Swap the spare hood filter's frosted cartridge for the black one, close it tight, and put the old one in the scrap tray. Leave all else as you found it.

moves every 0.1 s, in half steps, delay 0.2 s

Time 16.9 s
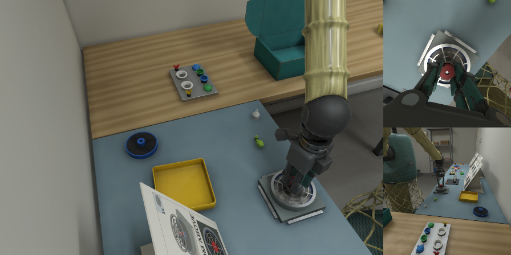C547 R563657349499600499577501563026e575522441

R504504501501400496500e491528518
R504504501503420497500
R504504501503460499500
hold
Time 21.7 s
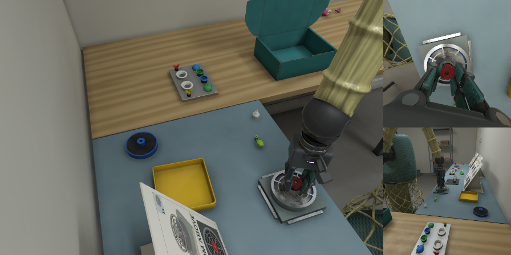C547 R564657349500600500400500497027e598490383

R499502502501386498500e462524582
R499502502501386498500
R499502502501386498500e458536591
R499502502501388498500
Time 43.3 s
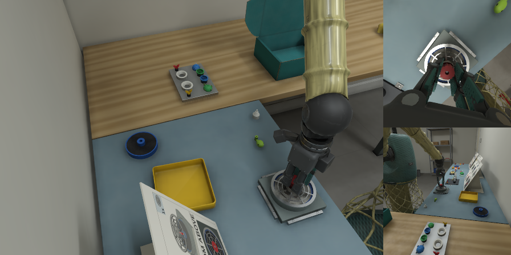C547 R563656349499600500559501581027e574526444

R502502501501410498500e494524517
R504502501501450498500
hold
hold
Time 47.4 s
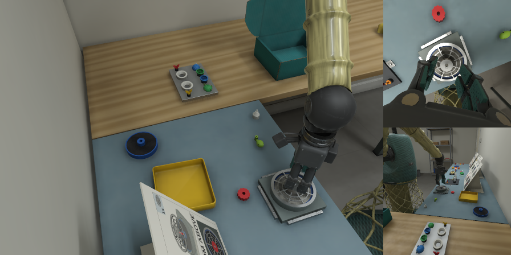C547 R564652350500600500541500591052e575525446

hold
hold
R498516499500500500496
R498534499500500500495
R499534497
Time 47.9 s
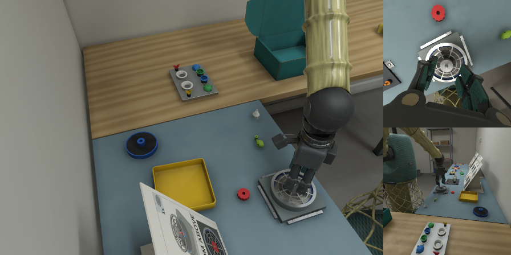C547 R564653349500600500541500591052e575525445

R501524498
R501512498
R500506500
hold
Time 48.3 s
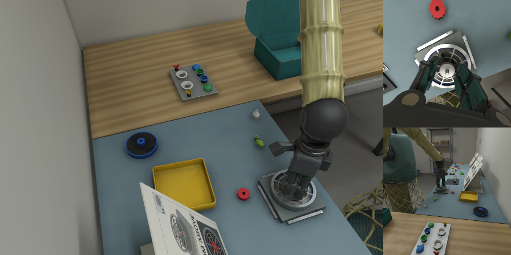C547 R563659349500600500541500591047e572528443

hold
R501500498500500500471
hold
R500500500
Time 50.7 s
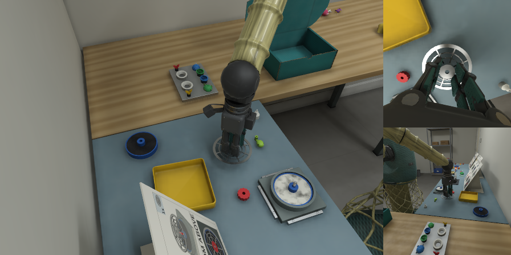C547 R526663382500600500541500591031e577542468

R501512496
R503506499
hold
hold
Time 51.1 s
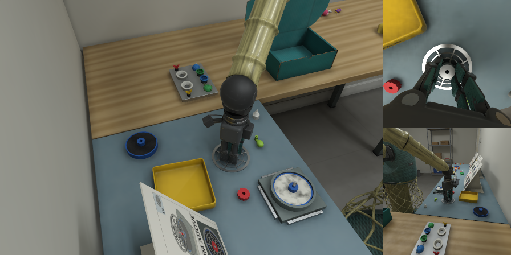C547 R526668381500600501541500591031e576543467

R503502499
R501500498500500500516
hold
hold
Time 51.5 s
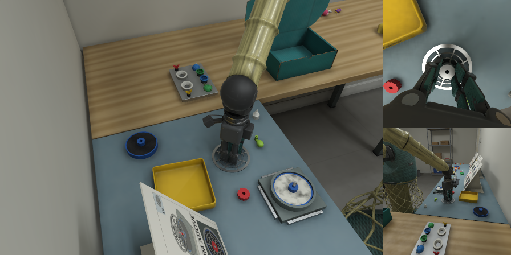C547 R526668381500600501540500591036e576543467

hold
hold
hold
R502476501
R505450498
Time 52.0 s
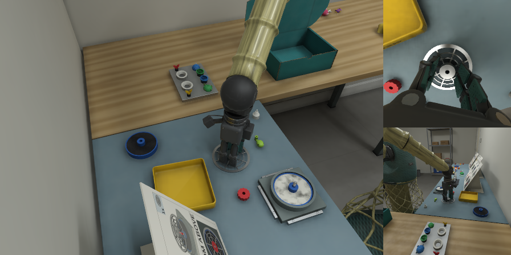C547 R526669381500600501541500591047e576543467

R514422486e523462513
R529408472498500499497
R553418453
R575440434e508450471
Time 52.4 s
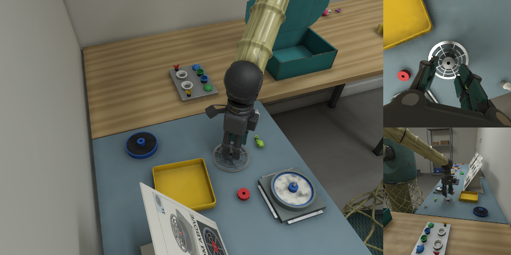C547 R529653379499600500541500591047e581535469

R588466421e497460456
R591488418e487470447
R588496421e485474441
R583500428e485478441
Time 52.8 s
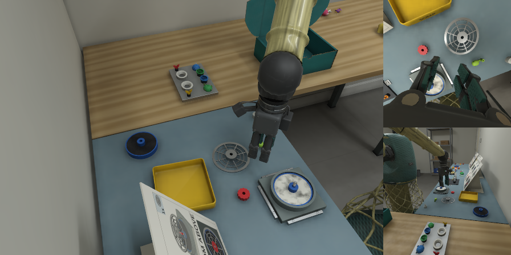C547 R545645365499600500541500591044e582527463

R568514442e483492447
R547528458e480504455
R525532477e483512470
R509528493e487516489
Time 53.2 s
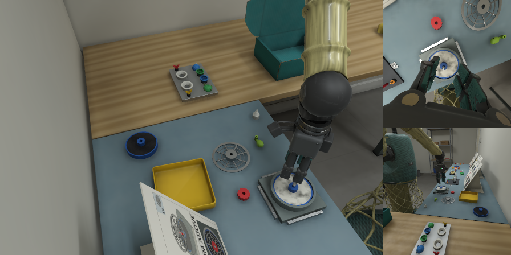C547 R563647350499600500541500591044e577522448

R500518500500500500500e491514497
R500510500e496506499
hold
hold
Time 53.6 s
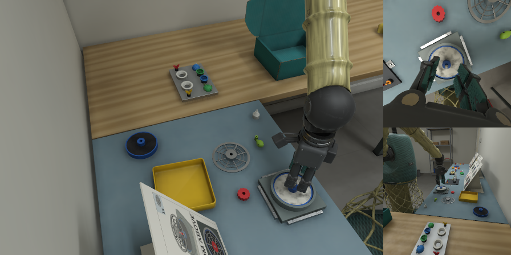C547 R564652349500600500541500591044e575525446

hold
hold
R498520499500500500495
R498540499500500500494
R499542497
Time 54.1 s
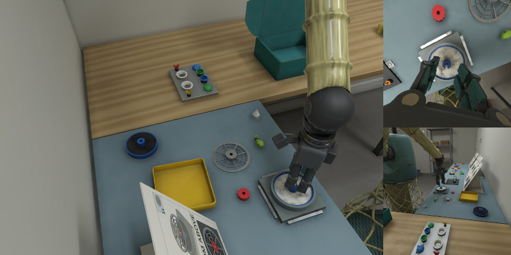C547 R564652349500600500541500591044e575525446

R501532498
R500518500
R500508500
R500504500
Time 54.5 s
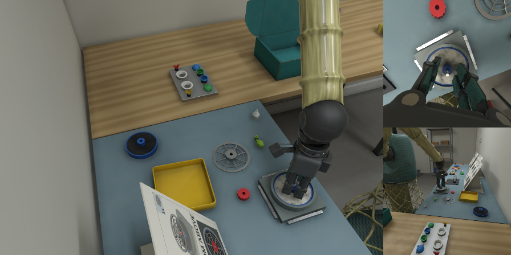C547 R563661349500600500541500591038e572529442

Re497506503
hold
R500500500500500500471
hold
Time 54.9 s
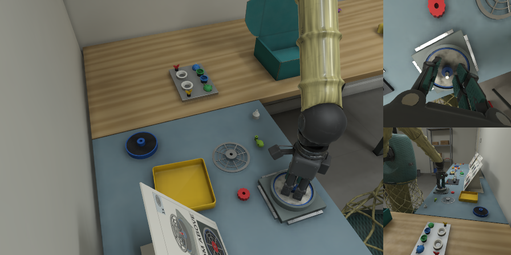C547 R563661349500600500541500591038e571529443

hold
hold
hold
hold
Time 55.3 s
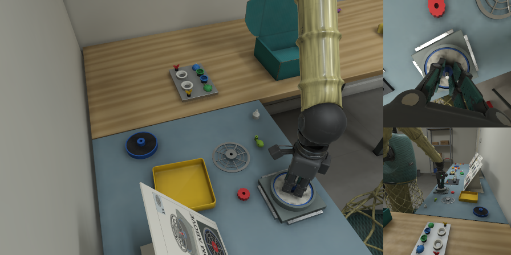C547 R563661349500600500541500591019e571530443

R501474498
R501448498
R498422499500498500500e528464527
R489412500500496500500e531466532
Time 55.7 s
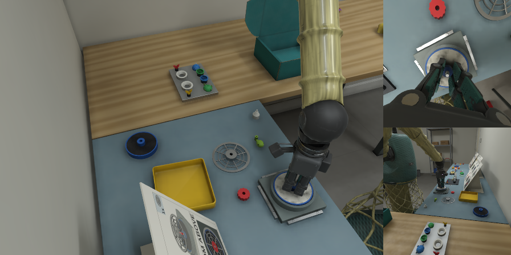C547 R563656349500600500541500591019e574526444

R458430504500492500500e520484528
R423458506500488500500e504508518
R394484506501484498500e488528509
R378498509500482500500e480538501
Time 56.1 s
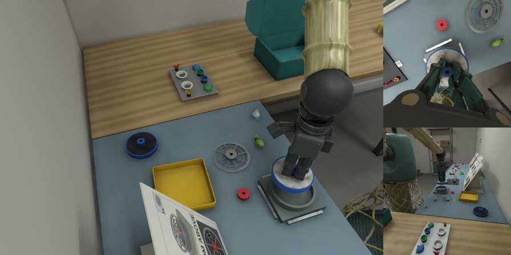C547 R557642350499600500536500593019e578522449

R371500511499482502500e477542498
R371500511499482502500e476542491
R371500511499482502500e475542482
R371502511501482503500e473544475
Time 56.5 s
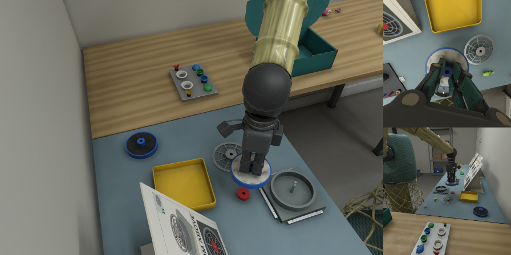C547 R530641352501600500523500597019e574530450

R373508509501482503500e470548470
R380518508499482502500e470550466
R411542506499484502500e473550469
R445562504501488504500e477550477
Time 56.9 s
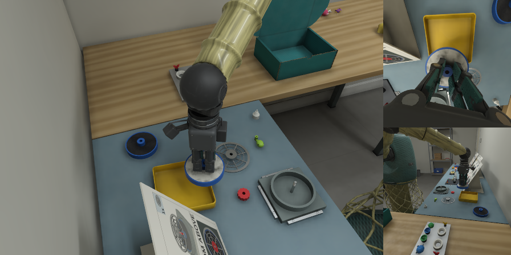C547 R498643354501600500508500600019e566543443

R474556501501494504500
R494538500
R503520499
R501508498
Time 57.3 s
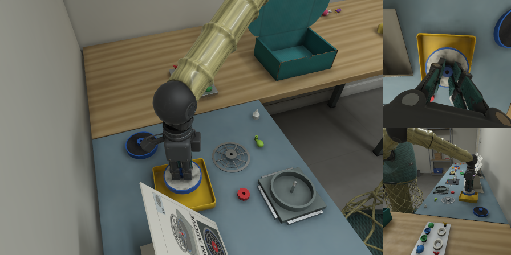C547 R491653355500600500503500600019e563551440

R501502498
hold
R500500500500498500500
hold
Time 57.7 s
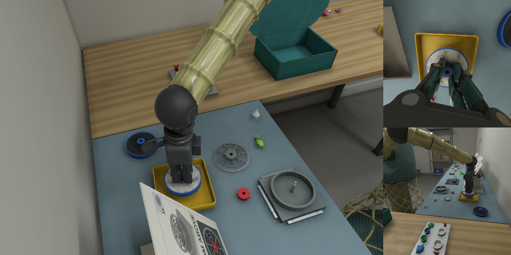C547 R491655355500600500503500600019e562552440

hold
R501514498
R501528496
R499536496
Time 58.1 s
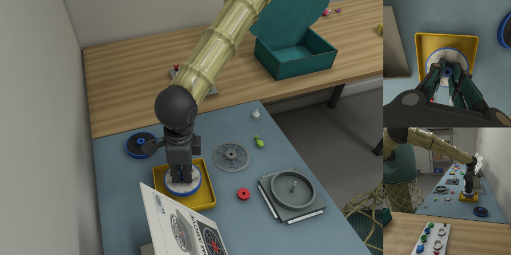C547 R491656355500600500502500600019e562553439

R498536495e492526493
R499530497
R500518500
R502508501
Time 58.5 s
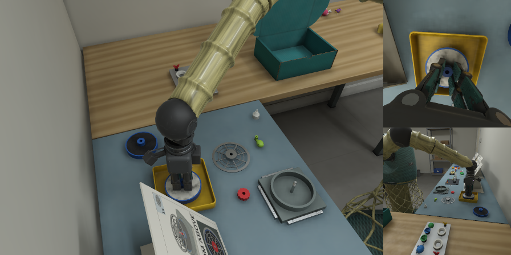C547 R491664354500600500502500600019e561556438

hold
hold
R500502500
R500500500500500500519
hold
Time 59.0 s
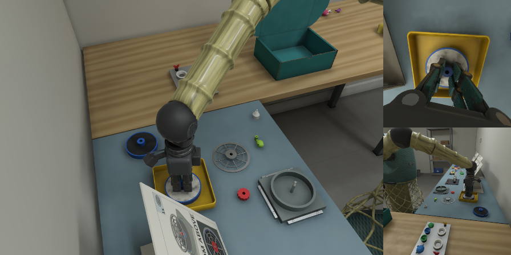C547 R490664354500600500502500600019e561557438

hold
hold
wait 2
R500478500
R499456504
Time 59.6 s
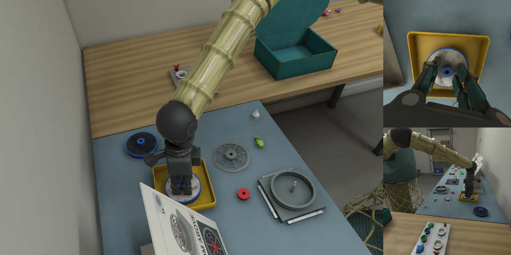C547 R490665354500600500502500600038e561557438

R483442524
R464446547500500500503e510486525
R445468569e506508530
R434492582e503520527
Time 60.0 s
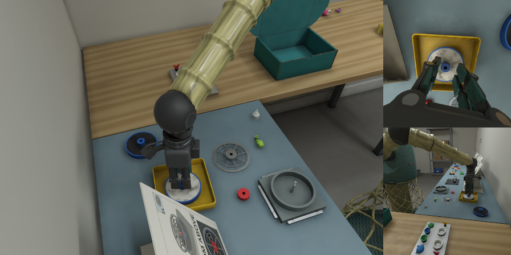C547 R488655358499600500502500600038e563553441

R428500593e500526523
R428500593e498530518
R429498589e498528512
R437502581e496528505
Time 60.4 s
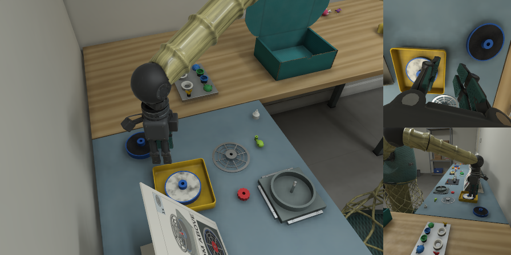C547 R473653376500600500502500600041e563558446

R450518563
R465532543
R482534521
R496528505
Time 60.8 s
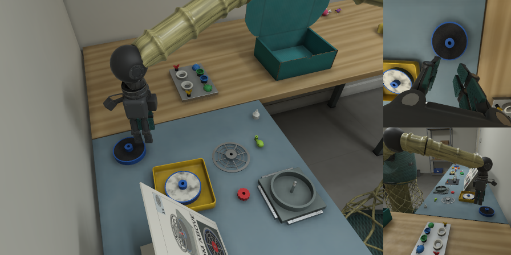C547 R460655392501600500502500600041e562565446

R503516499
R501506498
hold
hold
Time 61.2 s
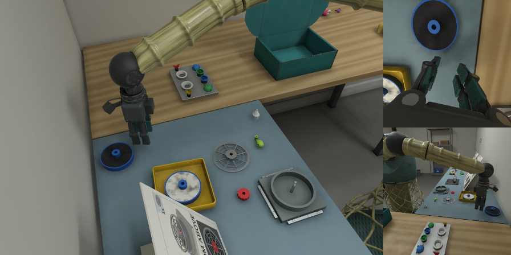C547 R459660394500600500502500600041e561567446

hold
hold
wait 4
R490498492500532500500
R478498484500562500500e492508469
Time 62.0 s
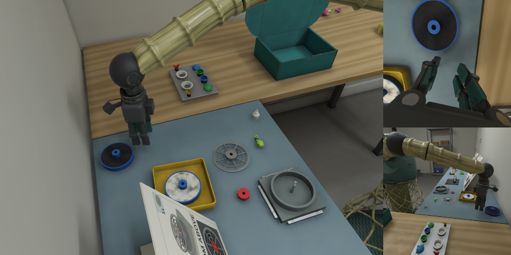C547 R459660394500600500502500600041e561567446

R473498480502572501500
R475498482502574501500
R475496482500574500500
R475498482499574502500
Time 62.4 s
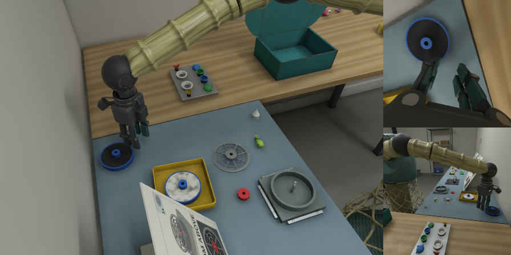C547 R454660391500600500545500589041e559569440

R473498480501576503500e490514458
R473498482502572501500
R469498480500554500500
R466496475499534502500
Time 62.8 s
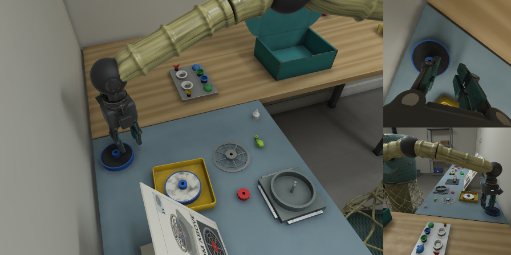C547 R447660387500600500590500544041e556572427

R470498476501516503500
R476498483
R484498490500500500500
R491500495
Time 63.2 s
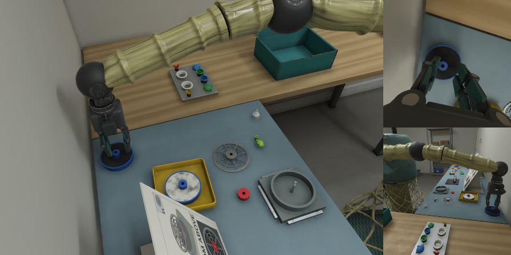C547 R441659383500600500596500529041e555577417

hold
hold
hold
R497514501502500501497
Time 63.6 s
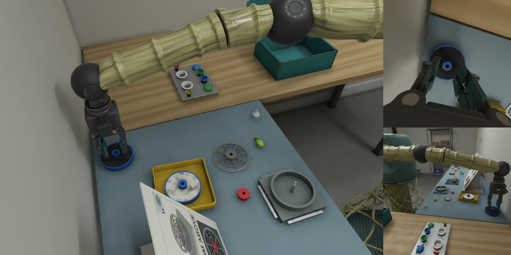C547 R439659382500600500596500529041e554581411

R497528503
R497530501500500500500
R497518501
R500510500
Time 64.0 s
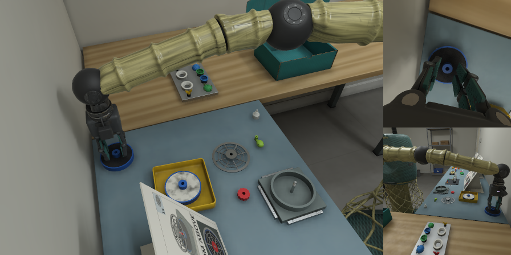C547 R439664382500600500596500529038e554585409

hold
R501502498
R503500499500500500471
hold
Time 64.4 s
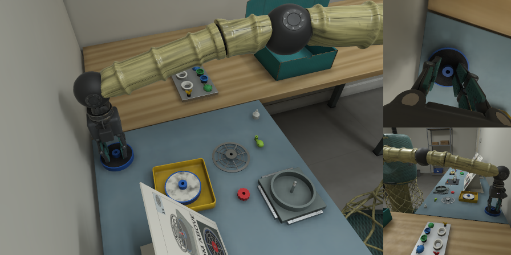C547 R439666382500600500596500529038e554586408

R500498500
hold
hold
hold
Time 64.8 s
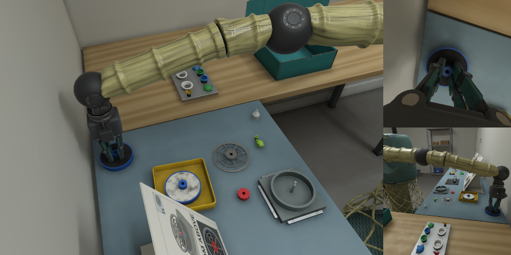C547 R439666382500600500596500529019e554586408

R500478500
R503452499
R516420497
R532404493e510406567
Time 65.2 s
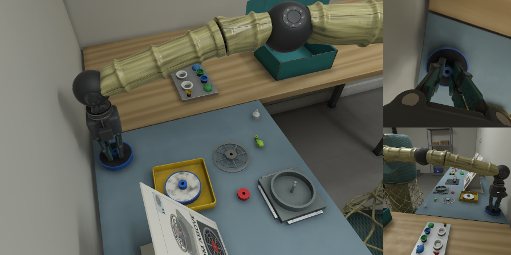C547 R439661382500600500596500529019e554582410

R554412486e519398581
R573432482
R592454476
R608474471
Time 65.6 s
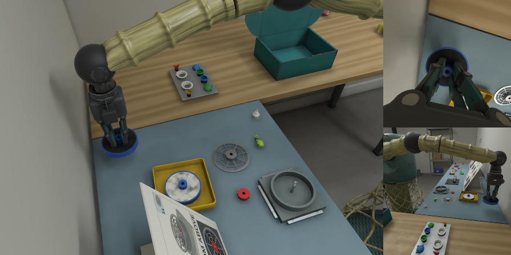C547 R448645380499600501596501529019e556565422

R618490468e534430565
R620496467e533442557
R620500467e532446546
R620500467e531450537
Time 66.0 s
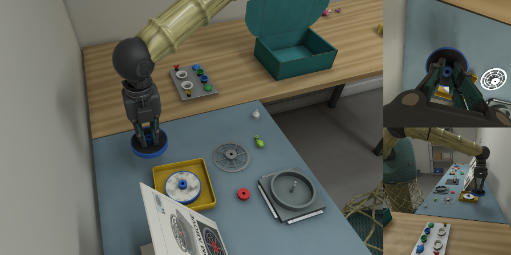C547 R475640372498600500596501529019e566542441

R620498467e530454530
R620498467e528456523
R620498467e526456516
R619500466e524460511
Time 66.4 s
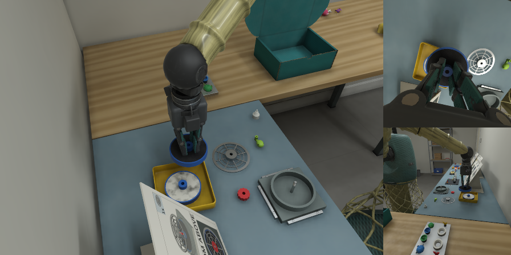C547 R502640366499600500596501529019e573531448

R619500466e522462504
R621500465e520462497
R621500465e520462492
R621500465501500498500e517462487
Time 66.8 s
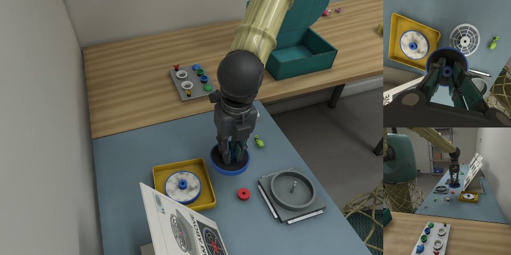C547 R528640359499600500596501529019e578521449

R616500468e517464483
R609498469e514466478
R592510474e506480477
R569526480e495494473
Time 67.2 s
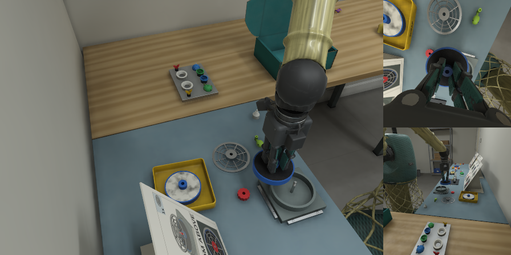C547 R551640353499600500596501529019e581514446

R541536487
R515532493
R503522497
R500510500
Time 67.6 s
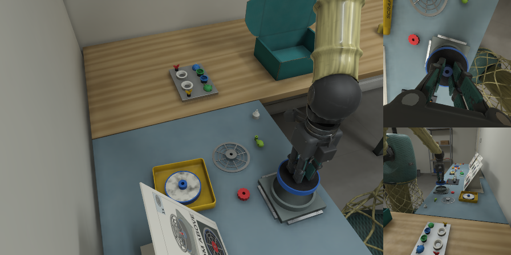C547 R564646349500600500596500529019e581512440

R500504500
hold
hold
R500500500
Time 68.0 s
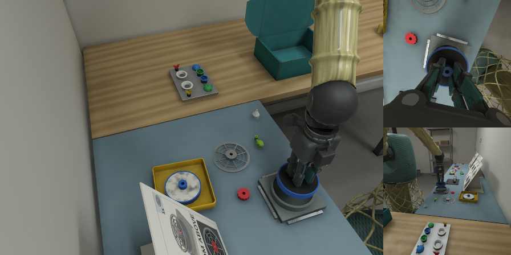C547 R564648349500600500596500530019e580513439

R500506500
R497514501
R497526501
R500536500e485520488
R501542498e481524487
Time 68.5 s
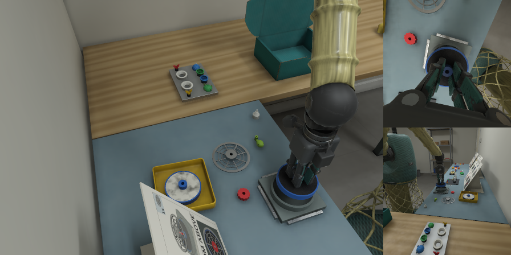C547 R563650349500600500596500529019e579515438

R501542498e481524482
R500534500e486516486
R502524501e491510490
R500510500e496506494
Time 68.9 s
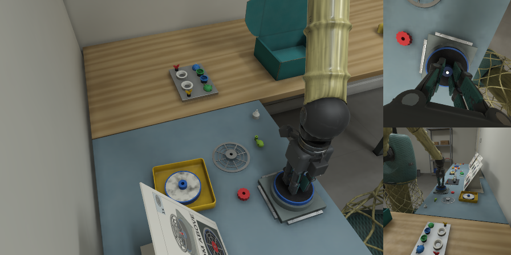C547 R563660349500600500596500529019e575520435

Re499502497
hold
hold
R500502500
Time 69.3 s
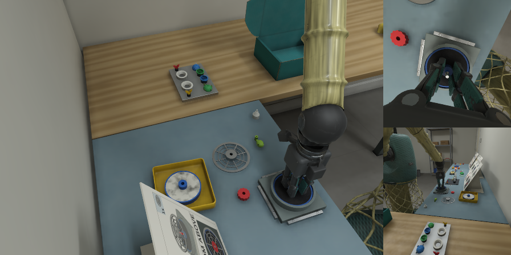C547 R563661349500600500596500530019e574520434

R500502500500500500519
hold
R500500500
hold
hold
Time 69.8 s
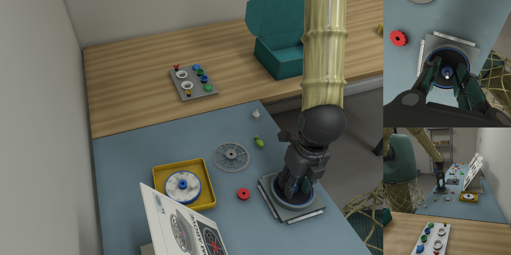C547 R563662349500600500596500530038e574520434

hold
R501476498
R499450502e522474523
R488432510500500500503e528472540
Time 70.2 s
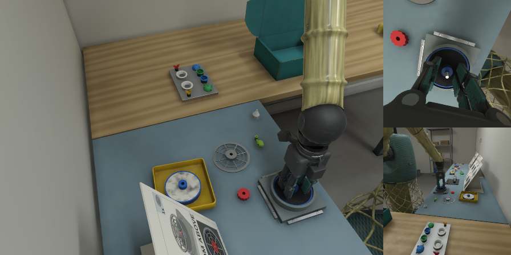C547 R563660349500600500596500529038e575519435

R472432526500500500505e530478553
R444458548e522498563
R422488568500500500503e512520566
R409502580e508532567
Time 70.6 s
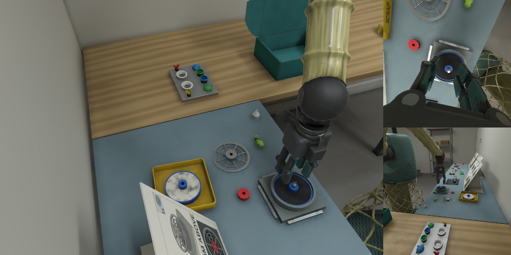C547 R557647355500600500595500530043e581515446

R404506582500500500503e507536562
R406514583e504538555
R412526579e496542541
R435550557e484544520
